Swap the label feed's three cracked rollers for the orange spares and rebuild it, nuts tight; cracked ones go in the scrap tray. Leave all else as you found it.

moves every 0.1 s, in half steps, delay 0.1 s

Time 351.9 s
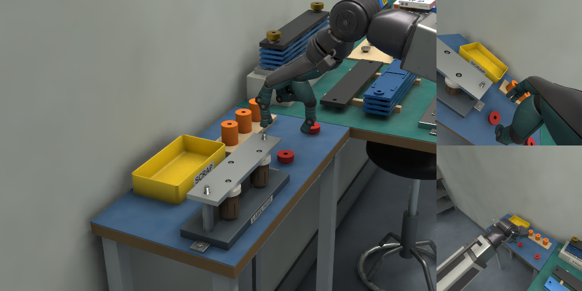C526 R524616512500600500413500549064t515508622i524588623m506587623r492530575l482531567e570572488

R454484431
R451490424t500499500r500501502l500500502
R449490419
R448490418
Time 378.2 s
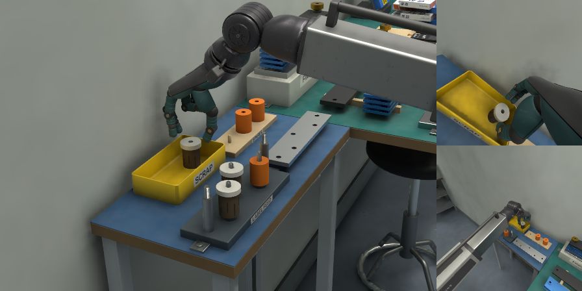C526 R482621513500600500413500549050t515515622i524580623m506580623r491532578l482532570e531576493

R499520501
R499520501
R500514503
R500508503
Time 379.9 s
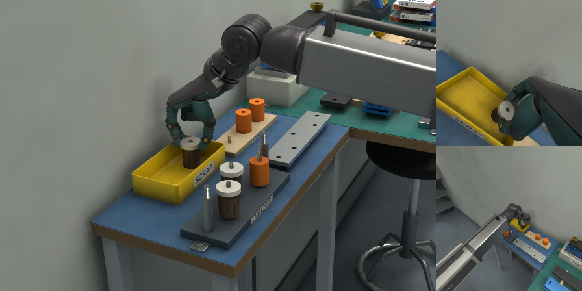C526 R482626513500600500413500549029t515524621i524569623m506568622r491531577l482531568e531580493

R501478501t503529489i498484497m500486496r500499496l502500496
R503458500t502527489r500499496l502500496
R513448491t502522493i498485497m499487496r500499496l501499496
R527450479t501516495i499489497m499490496r500499496l500499496
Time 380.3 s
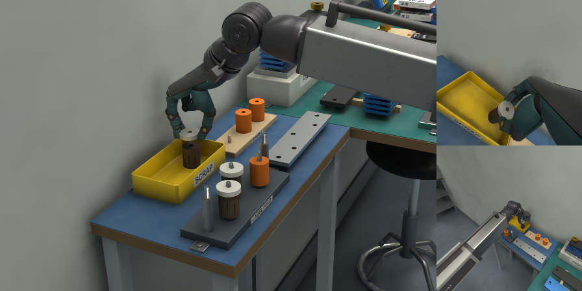C526 R483618511500600500413500549028t515525621i524569623m506568623r491530572l484531562e532573492

R548464460t501511497i499491498m500493498r500499496l500500497
R566480444t501508498i499494499m500495499r500499496l500500498
R574486436t501506498i499496499m500497499r500499496l500501498
R579490435t501505499m500498499r500500496
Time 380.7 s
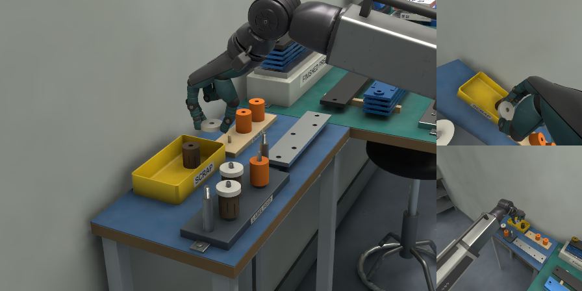C526 R496612500500600500413500549030t515523621i524569623m506568623r491529568l483530558e545569481

R577492436t500504499i499496499l500501501
R568498442t501510498i499495500m500496499r500501498
R548508460t501517495i499492499m500494498
R525518480t502523493i499489498m500491497r500500497l501500501
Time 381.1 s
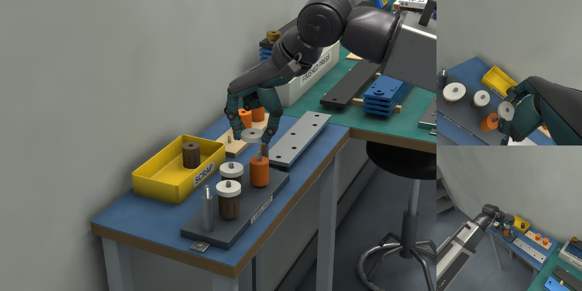C526 R512613487500600500413500549029t515524621i524569623m506568623r492529567l483531558e560570470

R510516494t501516496i499490498m500492498l501500500
R503510500t501512497i499492498m500494498l501500499
R500506503t501509498i499494499m500495499r500500497
Rt501506499i499496499m500497499
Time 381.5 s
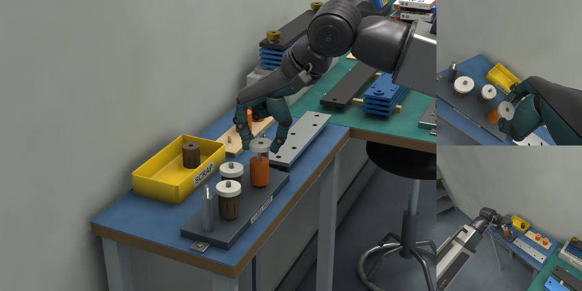C526 R512615487500600500413500549029t515524621i524568623m506568623r492529565l483531557e561572469

Rt501505499
R501500501t501504499m500498499r500501499l500500502
Rt501506499m500497499r500501500l500500503
Rt501511498i499495500m500496499r500501499
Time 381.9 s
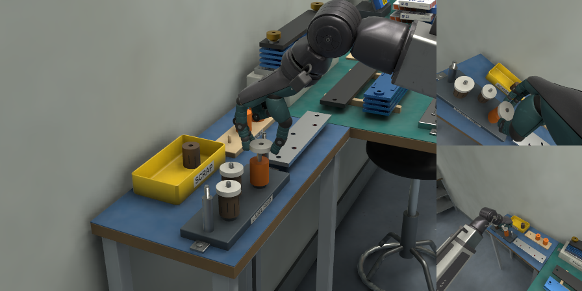C526 R512615486500600500413500549030t515522622i524568623m506568623r492529565l483531558e561572469

Rt501516496i499493499m500495498r500500498l501500501
Rl501500500
R500502503t500507498i499494499m500497499l501500499
R498504504t501505499i499496499l501500500
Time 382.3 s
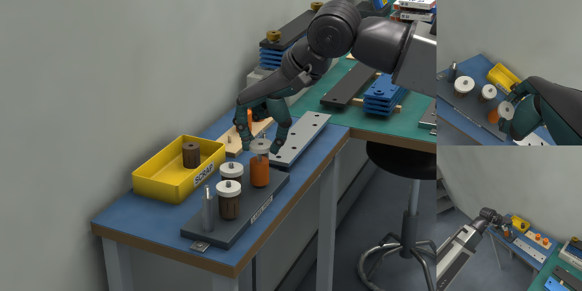C526 R512615487500600500413500549030t515524622i524569623m506568623r492529565l483531557e561572469

R497508508t501504499m500498499r499500499l501500501
R497510508t501504499r499500501l501500503
R498510507t501508498i500495499m500497499
R501508504t501513497i499494499m500495499r500500499l501500502
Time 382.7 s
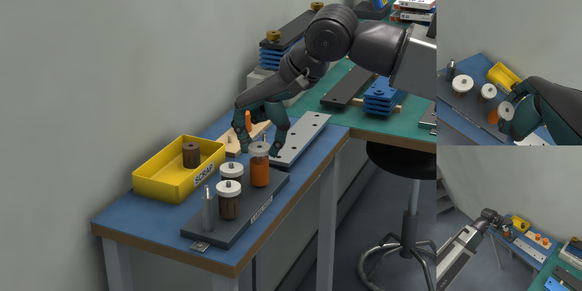C526 R511617488500600500413500549030t516523622i524568623m506568622r492529566l483531559e560574470

R501506501t501519494i499491498m500493498l501500500
Rt501519494i499490498m500492498r500500497
Rt501518495l500500499
Rt502515496
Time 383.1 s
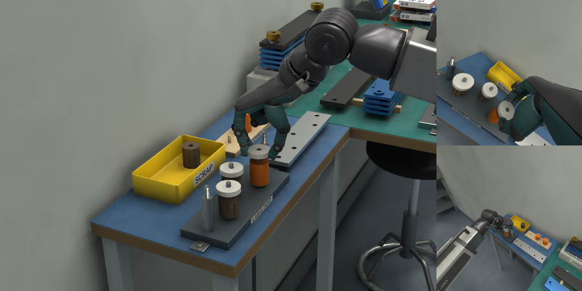C526 R512618487500600500413500549029t515525621i524569623m506568623r492529565l483531558e560574469

Rt502513497i498491499m500493498
R501502501t501509498i499494499m500495499
R501512501t500503499i500498499m500499499r500500499
R500520503t499500500i501500500m500501500r500500501
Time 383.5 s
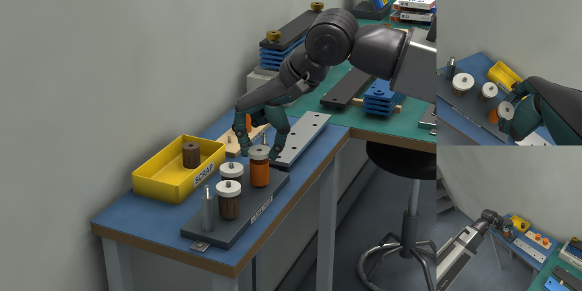C526 R512619487500600500413500549030t515524622i524569623m506568623r492529564l482531557e560575469

R500514503i500501500
R501504501t500500499m500501500
Rt501500500i500501500m500501500
R500498503t500497500i500503500m500503500r500500499
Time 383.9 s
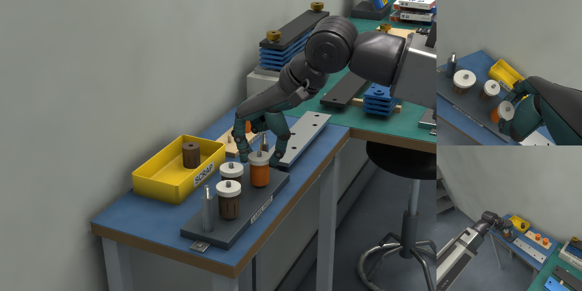C526 R512621487500600500413500549033t515522621i525571623m506570623r492529565l483531557e560577469

R500484503t500493501i500508500m500509500r500500503l500500503
R499470501i499508500m500509500r500499505l500499505
R495468497r499501509l500501509
R488470492t500499500m500502500r499502507
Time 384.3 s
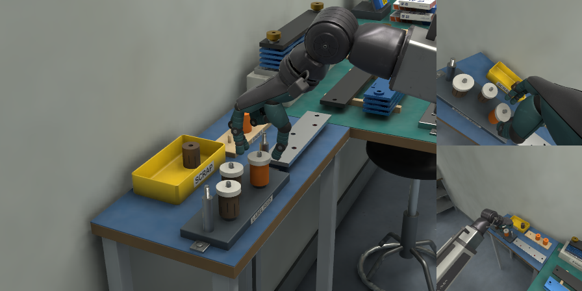C526 R511616487500600500413500549048t515516622i524579623m506579623r492529571l482530563e560573469

R477478486r499502505l500501504
R467486478r500501503l500501502
R466492477r500501503l500501502
R469500477l500501502
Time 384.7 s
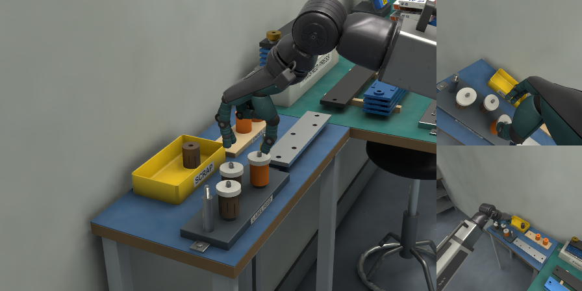C526 R505612482500600500413500549048t514516622i524579623m506579623r492531577l482532567e553569465

R473516481l500501503
R480528486
R489534494l500500502
R497534500
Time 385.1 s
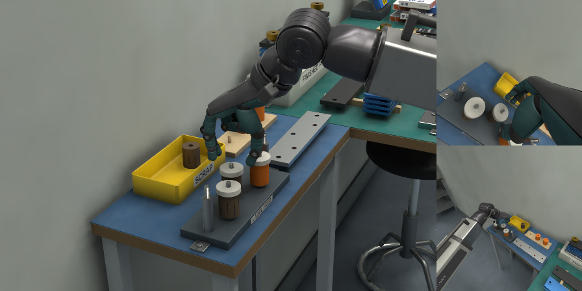C526 R500619479500600500413500549048t514516622i524579623m506579623r492532578l482532570e549574463

R500534503
R501532501
R501522501
R500510503
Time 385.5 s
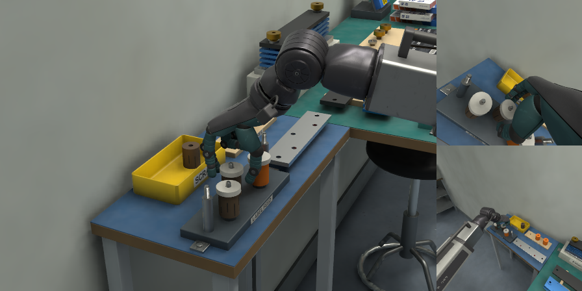C526 R500625478500600500413500549048t514516622i524579623m506579623r492532578l482532570e550579463

R500504503
hold
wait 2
Rt501503500i500498500m500496500
Rt501506500i500494500m500492500
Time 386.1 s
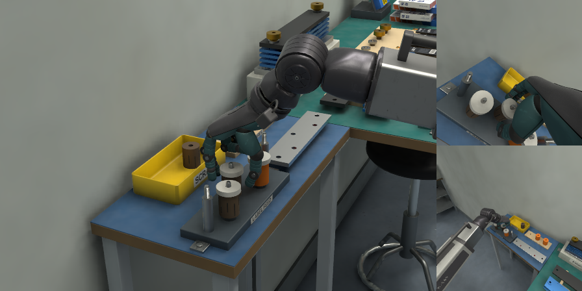C526 R500625479500600500413500549048t515516622i524579623m506579623r492532578l482532570e550580463

Rt500509500i500491500m500490500
Rt500509500m500494500
Rt500503500i500494500m500495500
Rt500503500
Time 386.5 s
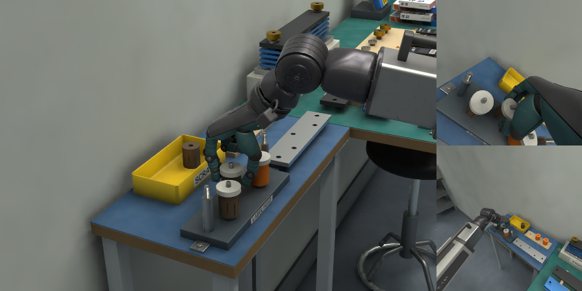C526 R500625479500600500413500549030t515525622i524570623m506569623r492532578l482532570e550580463

Rt500502499i500496499m500497499
Rt501510497i499493499m500494498r500499497l501500498
Rt502517495i499490498m500491497r500499496l501499496
Rt502519494i499490498m500491497r500499496l502499496
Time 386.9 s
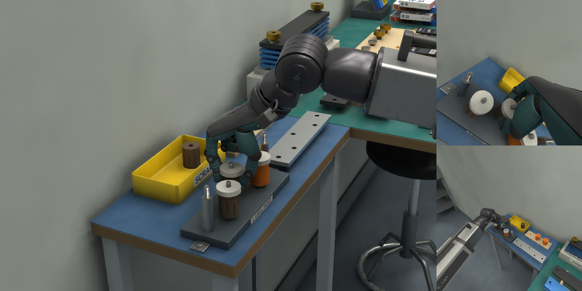C526 R500625479500600500413500549025t515527622i524567623m506566623r492531577l482532569e550580463

R501488501t501516495r500499496l502499496
R501466501t501511497i499494499m499495498r500499496l502500496
R500444503t500506498i499496499m499497499r500499496l501499496
R500426503t500505499i499497499m500498499r500499496l501499496
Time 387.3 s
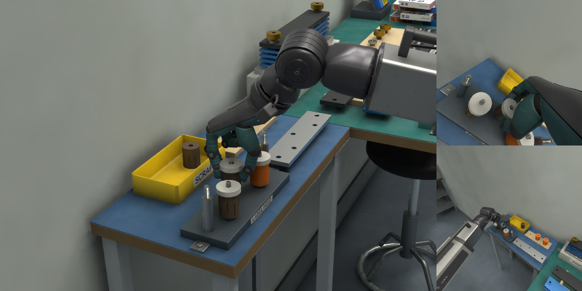C526 R500620479500600500413500549024t515527622i524567623m506566623r492530573l484531563e549574463

R497424505t500504499r500499496l500500497
R488438513t501506498r500499496
R474466528t501510497i499494499m500496499r500500496
R461494546t501516496i499492499m500493498r500500496l500500499
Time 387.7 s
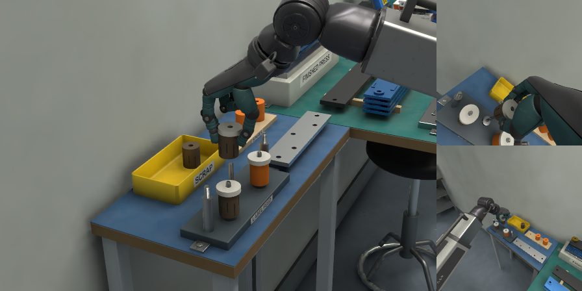C526 R498605480500600500413500549025t515526622i524567623m506566622r492529569l483531559e546563465

R448514559t502518494i498490498m499491497l500500499
R438524569t501517495r500500496l500500499
R438532572t501512496i499492498m500494498l501500499
R441536566t501509498i500494499m500496499r500500497
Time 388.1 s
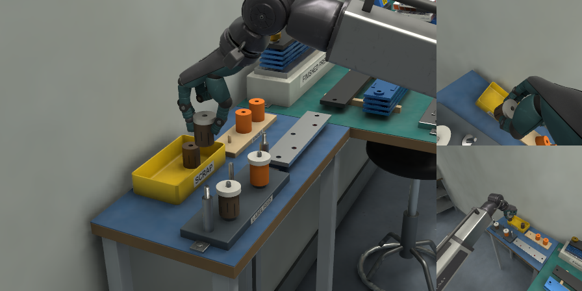C526 R486609493501600499413501549023t515528621i523567623m506565623r492529565l483531558e533566478

R455538551501500501500t500507498i500495499m500497499
R474538531t500506498
R489532515t500505498i499496499m500498499
R498518507t500504499i499497499m500499499r499501500l500500502
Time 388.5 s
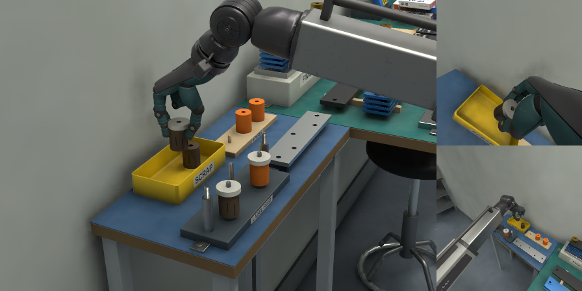C526 R477617503500600500413500549025t515526622i524567623m506566623r492529564l483531557e526573484

R500508503t500506499r499501501l500500504
R501504501t501510498i499495499m500496499r499501500l500500503
Rt501513496i499493499m500495498r500500498l501500501
Rt501513496i499492499m500494498l501500499
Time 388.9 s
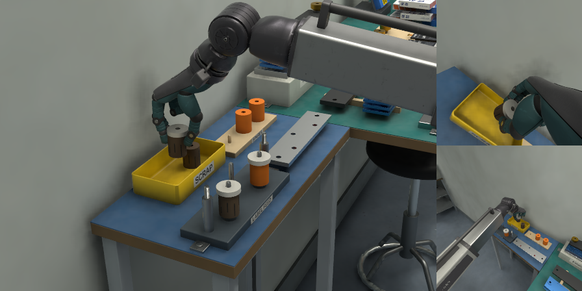C526 R477619503500600500413500549024t515527622i524567623m506566622r492529566l483531559e526574484

Rr500500497
Rt501511497
Rt500509498i499493499m500496499
R500506503t500507498i499494499m500497499
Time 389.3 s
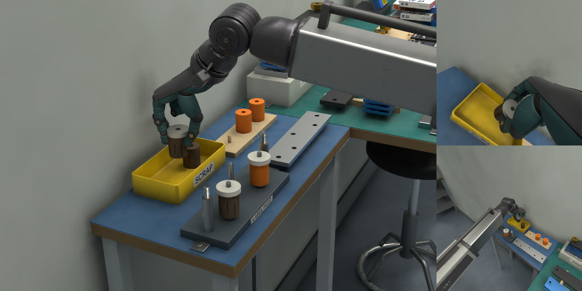C526 R477619503500600500413500549024t515527622i524567623m506566622r492529565l483531557e526574484

R500522503t500506499i500495499
R501534504t500504499i500496499m500498500r500500499l501500502
R503542503t500503499i500497499m501499500r500500501l501500504
R501540501r499500503l501501505
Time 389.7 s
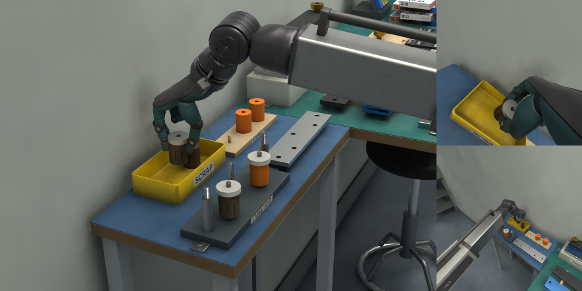C526 R477625503500600500413500549025t514526622i524566623m506566623r492529565l483530558e526580485

R500528500t501505499i499498500m500499500
R501514501t501507499i499497500r499500501
R501504501t501509498i499496499m500497499r500500498l500500501
Rt501506499r500500497l501500500
